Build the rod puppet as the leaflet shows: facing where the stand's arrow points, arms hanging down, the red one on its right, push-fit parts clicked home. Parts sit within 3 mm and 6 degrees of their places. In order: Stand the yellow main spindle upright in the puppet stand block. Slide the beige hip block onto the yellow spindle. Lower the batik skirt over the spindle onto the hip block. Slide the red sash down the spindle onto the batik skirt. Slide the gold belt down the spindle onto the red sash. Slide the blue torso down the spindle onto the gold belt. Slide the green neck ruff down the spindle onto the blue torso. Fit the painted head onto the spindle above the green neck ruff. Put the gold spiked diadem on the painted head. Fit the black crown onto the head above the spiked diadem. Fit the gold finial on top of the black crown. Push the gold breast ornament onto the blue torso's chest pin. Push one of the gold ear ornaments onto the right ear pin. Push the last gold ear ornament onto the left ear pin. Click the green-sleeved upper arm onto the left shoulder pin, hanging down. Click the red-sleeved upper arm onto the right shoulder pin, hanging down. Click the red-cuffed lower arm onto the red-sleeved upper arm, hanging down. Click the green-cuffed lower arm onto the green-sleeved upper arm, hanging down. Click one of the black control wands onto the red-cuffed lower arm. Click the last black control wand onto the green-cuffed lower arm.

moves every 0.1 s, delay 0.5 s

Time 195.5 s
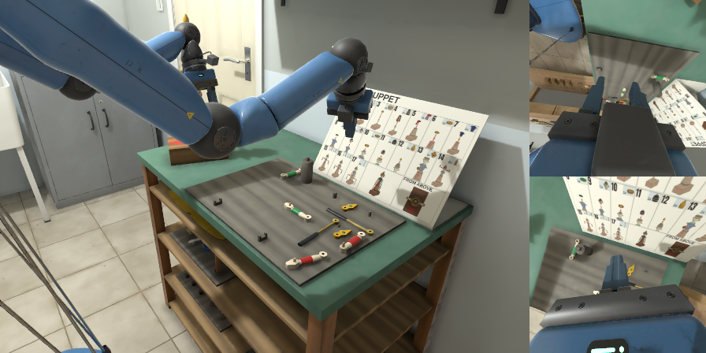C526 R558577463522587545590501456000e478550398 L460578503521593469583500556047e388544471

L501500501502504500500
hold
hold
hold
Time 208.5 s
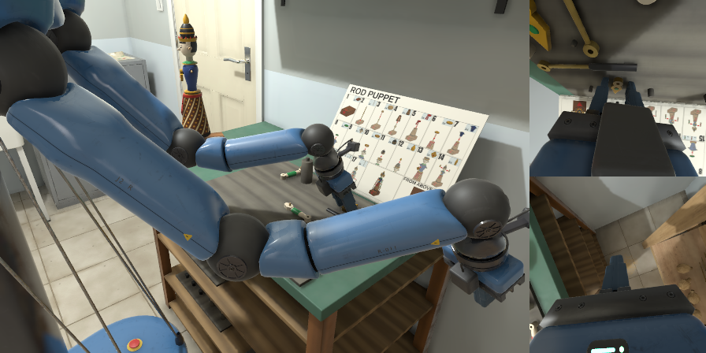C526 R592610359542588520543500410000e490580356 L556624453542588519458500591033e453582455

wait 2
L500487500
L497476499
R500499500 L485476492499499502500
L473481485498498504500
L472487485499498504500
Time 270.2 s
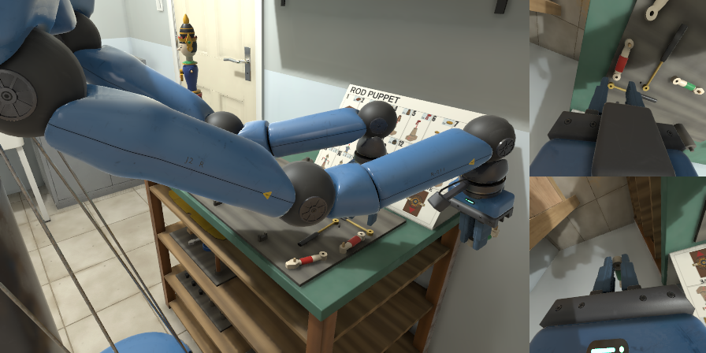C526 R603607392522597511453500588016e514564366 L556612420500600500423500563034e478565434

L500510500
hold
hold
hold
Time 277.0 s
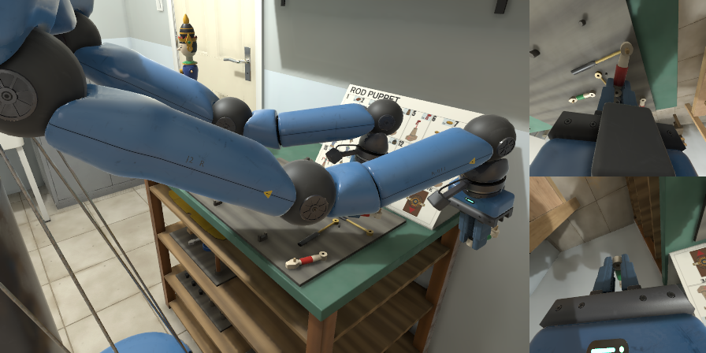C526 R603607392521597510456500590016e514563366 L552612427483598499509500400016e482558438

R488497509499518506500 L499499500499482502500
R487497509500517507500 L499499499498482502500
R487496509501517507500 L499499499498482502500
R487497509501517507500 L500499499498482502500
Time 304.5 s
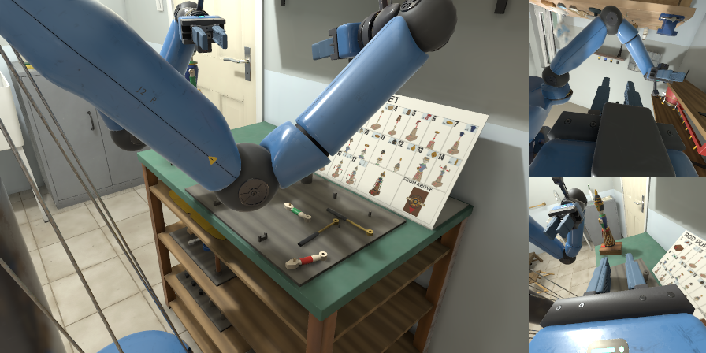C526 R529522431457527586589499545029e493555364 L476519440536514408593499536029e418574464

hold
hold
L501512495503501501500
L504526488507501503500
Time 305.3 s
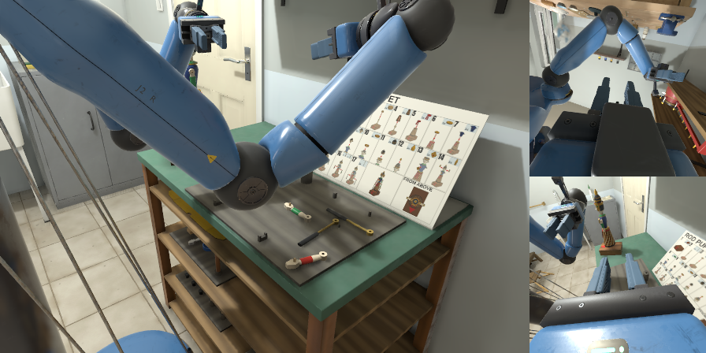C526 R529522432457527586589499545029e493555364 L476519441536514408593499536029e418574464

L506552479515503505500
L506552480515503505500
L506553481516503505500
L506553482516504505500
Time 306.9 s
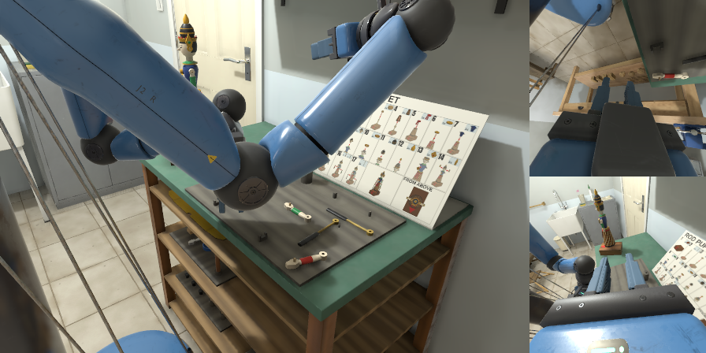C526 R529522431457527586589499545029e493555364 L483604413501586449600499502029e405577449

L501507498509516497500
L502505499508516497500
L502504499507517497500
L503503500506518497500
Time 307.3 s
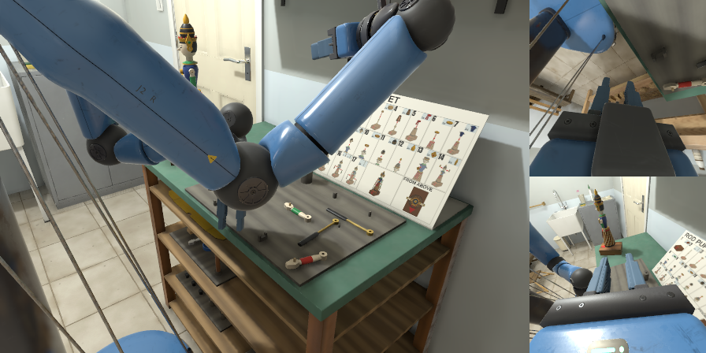C526 R529522431457527586589499545029e493555364 L482613412494594467598499480029e409577448

L503501500505518497500
L503500500504517497500
L504499500504518496500
L504498501503518496500
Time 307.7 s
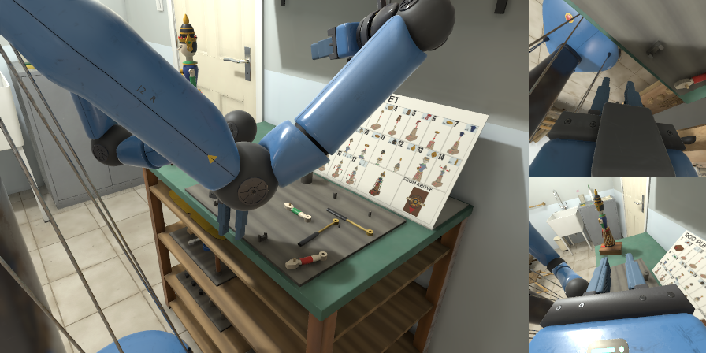C526 R529522431457527586589499545029e493555364 L483616411491598482590500456029e413576446

L505497501503518497500
L505497500503518496500
L504498500502518496500
L504498500502518496500
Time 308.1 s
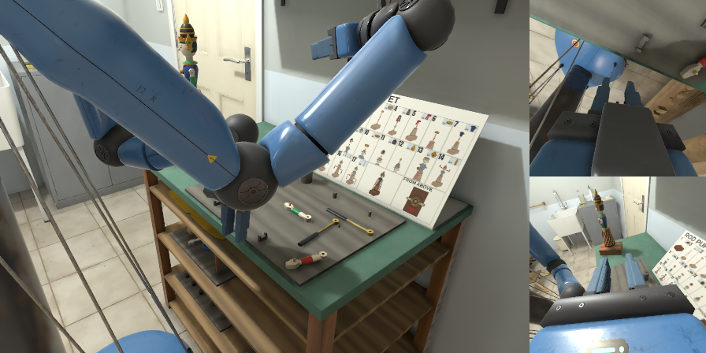C526 R529522431457527586589499545029e493555364 L484617411492599490576500436029e415576444

L504498500502518496500
L504499500502518496500
L504499500501518497500
L504499500501518497500
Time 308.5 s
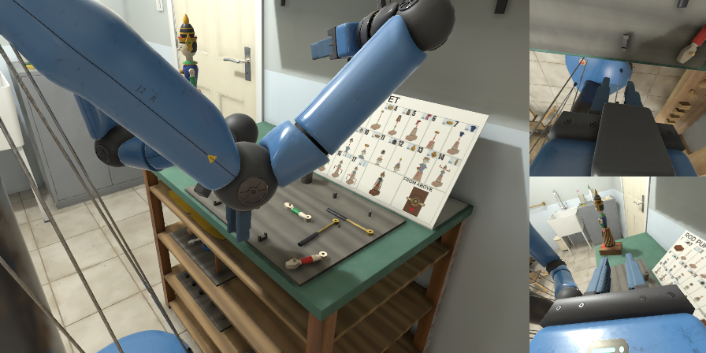C526 R529522431457527586589499545029e493555364 L486616411497600497552499415029e416576443

L504499500501518497500
L503499499500519498500
L502499499500519498500
L502500500500518498500
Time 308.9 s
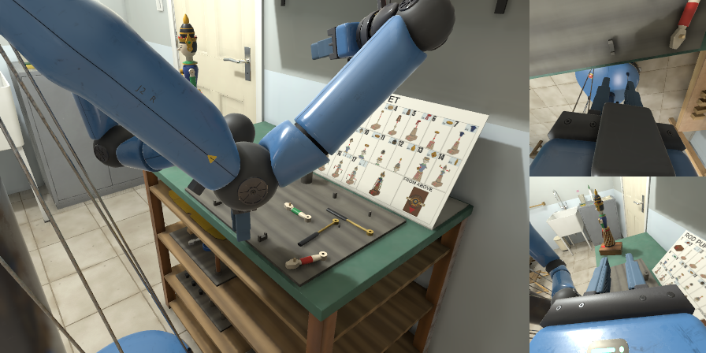C526 R529522431457527586589499545029e493555364 L488615411503600500526499404029e416576443

L502501500500518499500
L501501500500519499500
L501500499499519499500
L501500499499519500500
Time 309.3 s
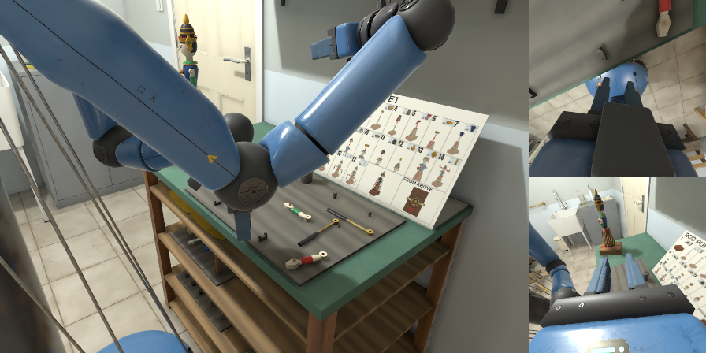C526 R529522431457527586589499545029e493555364 L490615411506600500501500400029e415576443

L501501500500518500500
L501501500500518500500
L502501500500519500500
L504501499500519500500
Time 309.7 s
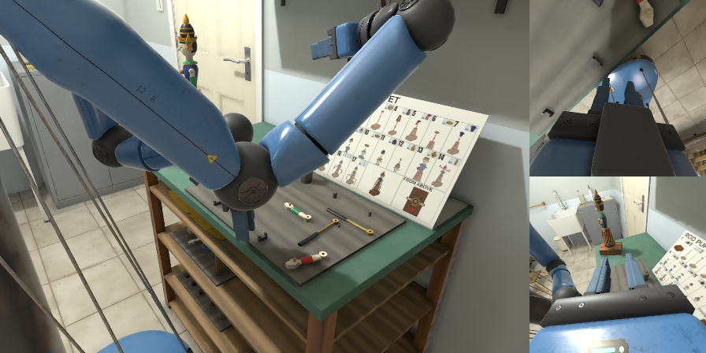C526 R529522431457527586589499545029e493555364 L490615411508600498473500404029e415576443

L505500499500518500500
L505499499500518500500
L506500498501519500500
L508500498501519500500
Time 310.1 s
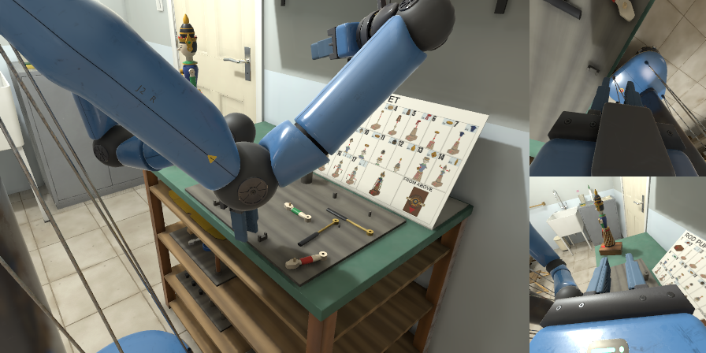C526 R529522431457527586589499545029e493555364 L491616411506600495443499418029e415576444

L509499498500519500500
L509499498500518500500
L511499498501518500500
L512499498501519500500
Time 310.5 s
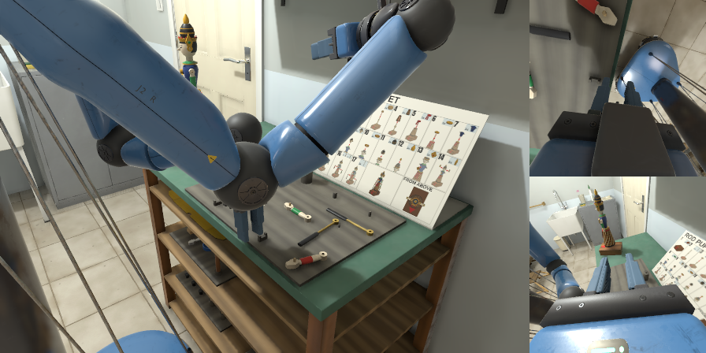C526 R529522431457527586589499545029e493555364 L493616410504600493422499437029e418575443

L513498497501519500500
L513498497501518500500
L513498497500518500500
L513498498500519500505
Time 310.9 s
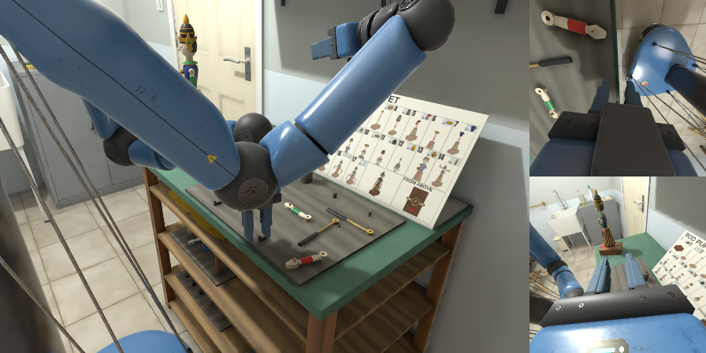C526 R529522431457527586589499545029e493555364 L498616409502600493407499462029e422574441

L513498498501519500500
L513498497501518499500
L513498497501518499500
L513498497501519500500
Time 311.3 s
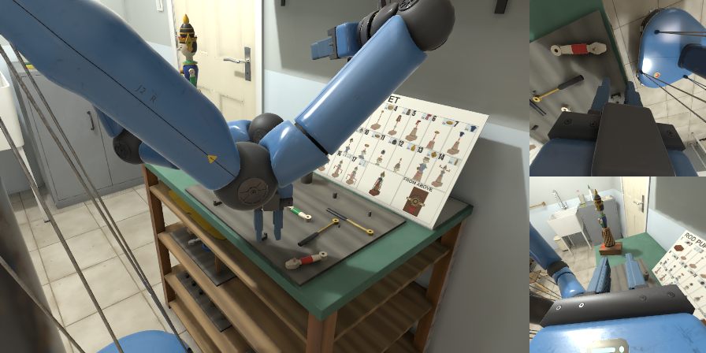C526 R529522431457527586589499545029e493555364 L503615408500600494400499491029e429572439

L514498497501519500500
L514499498501519499500
L513498498501519499500
L513498497500518499500
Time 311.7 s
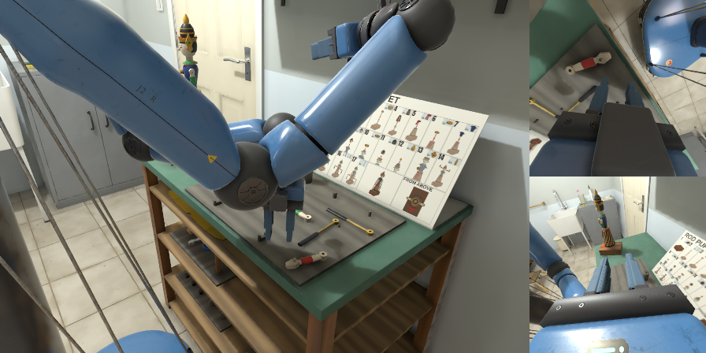C526 R529522431457527586589499545029e493555364 L509614407499600495402500520034e435569437

L513498497500518499500
L513498498501517499500
L508499499501511500500
hold
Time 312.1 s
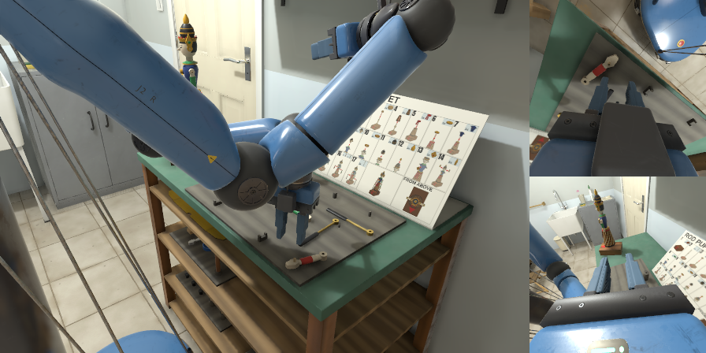C526 R529522431457527586589499545029e493555364 L515614406498600497412499548034e441566435

hold
hold
hold
L506499499500508499500
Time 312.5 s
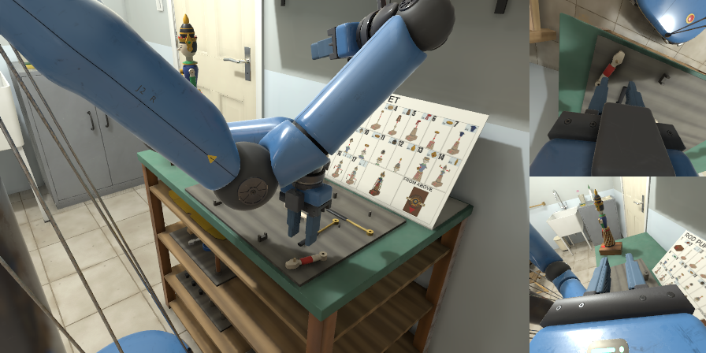C526 R529522431457527586589499545029e493555364 L521613405498600499427500569034e447563433

L512498497500516499500
L514498497500518499500
L513499498501518499500
L512501498501517499500
L510504497500515500500
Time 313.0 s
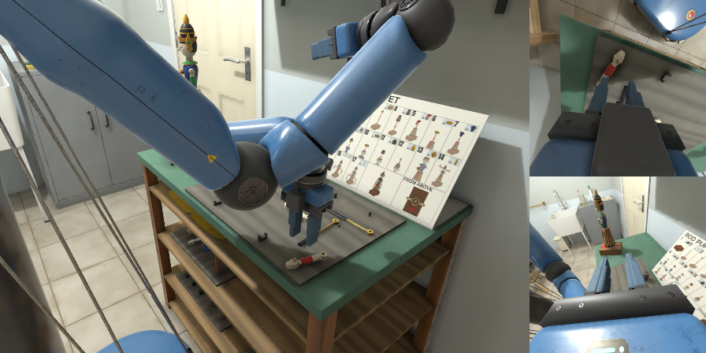C526 R529522431457527586589499545029e493555364 L521613405498600499428499570034e448562433

L508510498500511500500
L505514499500507499500
L502510500
hold
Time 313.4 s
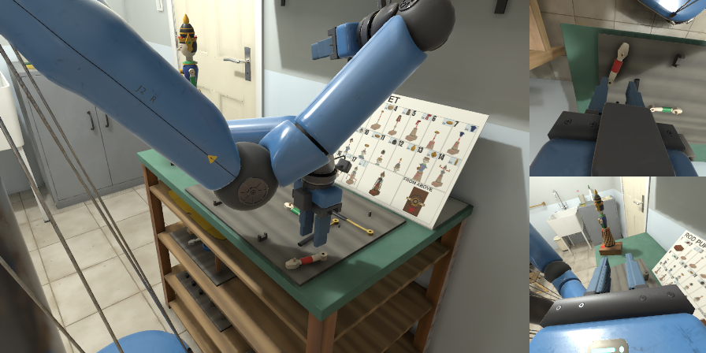C526 R529522431457527586589499545029e493555364 L527613404499600500449500586034e452559431

hold
hold
hold
hold
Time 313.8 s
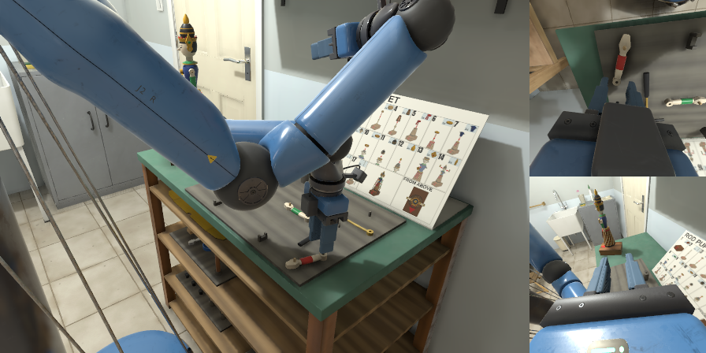C526 R529522431457527586589499545029e493555364 L531617403499600500465499594034e456556430

hold
L500506500
L500512500
L500513500
L500510500
L500509500
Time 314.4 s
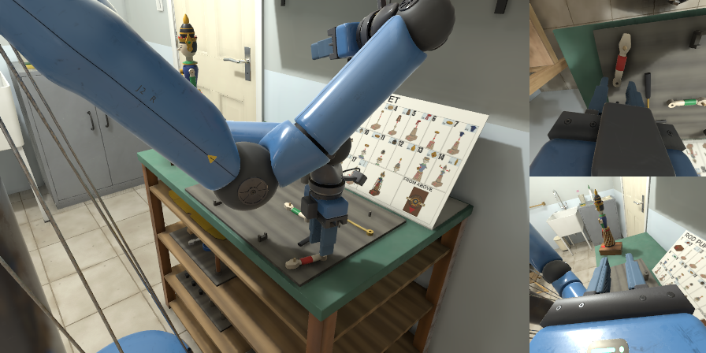C526 R529522431457527586589499545029e493555364 L531618403500600500465500594034e455556430

L499508500
L499505500
hold
hold
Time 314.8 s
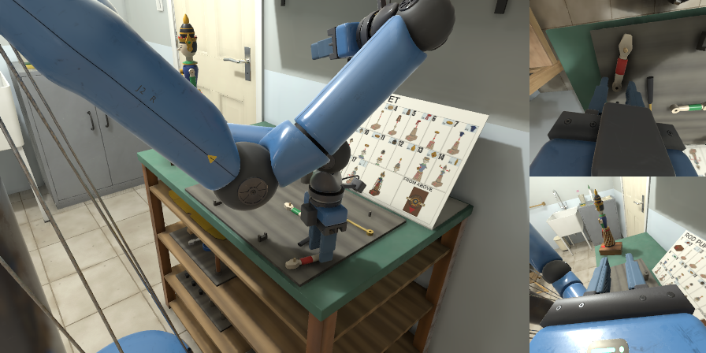C526 R529522431457527586589499545029e493555364 L531622403500600500465500594034e456555430

L500499500500500500466
hold
hold
hold
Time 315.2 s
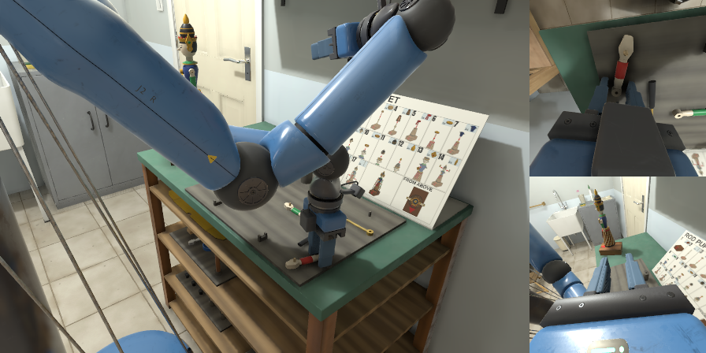C526 R529522431457527586589499545029e493555364 L530626403500600500465500594034e456555430

hold
hold
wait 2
R503511507496500498500 L500489500
R506524515492500496500 L498479502500499499500
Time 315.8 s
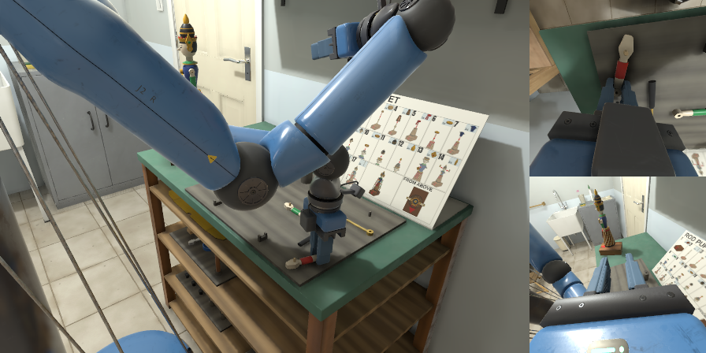C526 R529522431457527586589499545029e493555364 L531625403500600500465500594017e456555430

R508536522488500494500 L488480510500497499500
R510544526485500492500 L477486520500494499500
R510548526484499492500 L468492528501491498500
R508550524484497491500 L463496533502490498500
R506551520484495491500 L461497534502490498500
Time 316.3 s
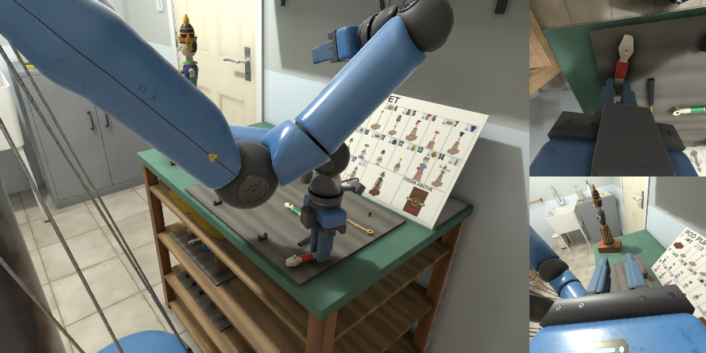C526 R530526434457532585589499545029e493555365 L531622403500600500465500594016e456555430

R505550516485493491500 L460497534502490498500
R503548512486491490500 L460498534502489498500
R500545508488489490500 L461498534502489498500
R497542503490487491500 L460498535503490498500
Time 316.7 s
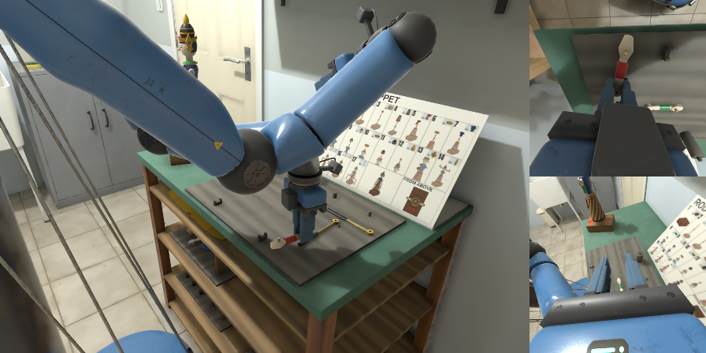C526 R534546444460554574588499547029e493553372 L520617413504600501456501590016e444564435

R495538499491486492500 L460498534503490498500
R493535495492485493500 L462497533503489498500
R492532493493484493500 L464497531502490499500
R492529492495483493500 L472498524502493499500
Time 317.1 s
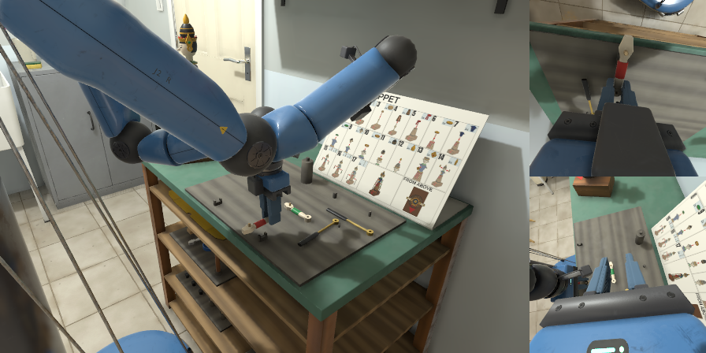C526 R536568451461574555581499559029e493550380 L503615427507600504442501582016e425574443

R493525493496483493500 L481499517502495499500
R494523493496483494500 L490500509
R495520494497482494500
R496517495498482494500
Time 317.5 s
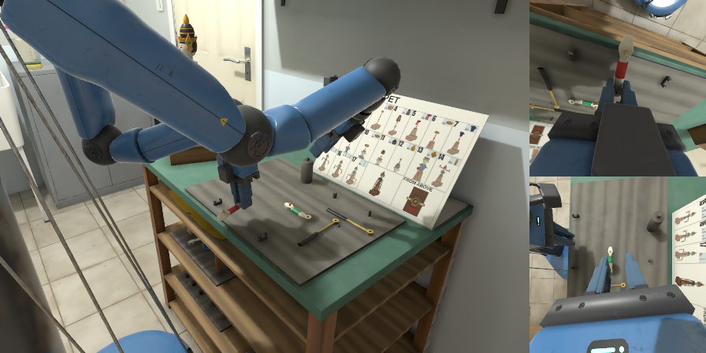C526 R533585450459584536566500576029e492548385 L486614442510599509430501571016e406577449

R496515495498482495500
R497513495498482495500
R498510496499482495500
R498507497500482496500
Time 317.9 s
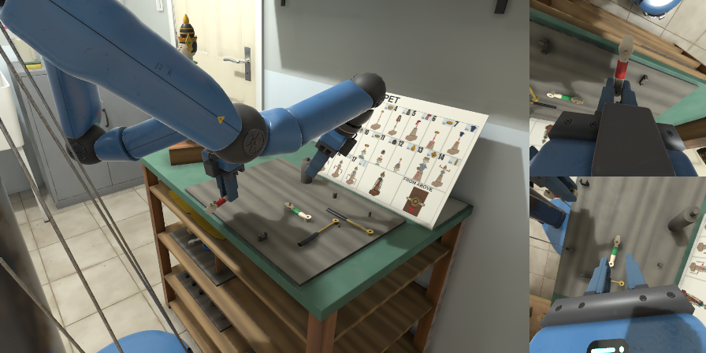C526 R530596447460590519543499590029e490548388 L479613449510599511426500567016e396577450

R499505497500481496500
R500504497500481496500
R500502498500482497500
R500502498500482497500
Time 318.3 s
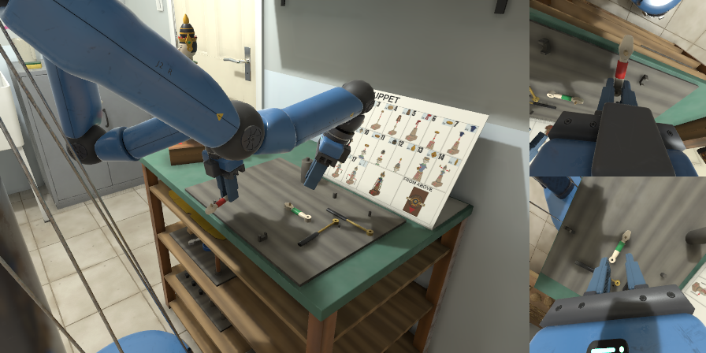C526 R529602445464593506516500599029e488548390 L479614449510599511426500567016e396577450

R500502498501481497500
R499502498501481497500
R499502498501482497500
R500502498501482498500
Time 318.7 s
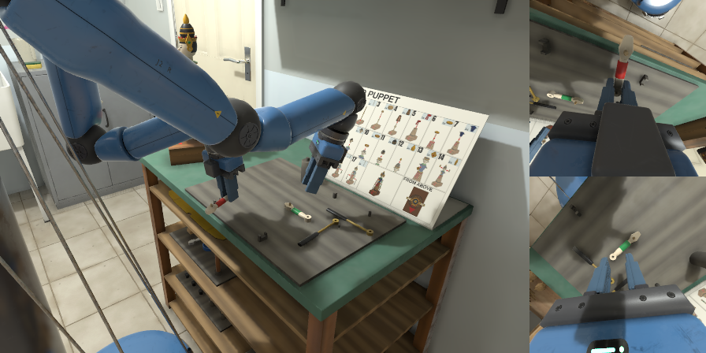C526 R528605444469595497487499599029e487547393 L479614449510599511426500567016e396577450

R501502498501481498500
R500503499501481498500
R499503499502482498500
R500502499502482497500
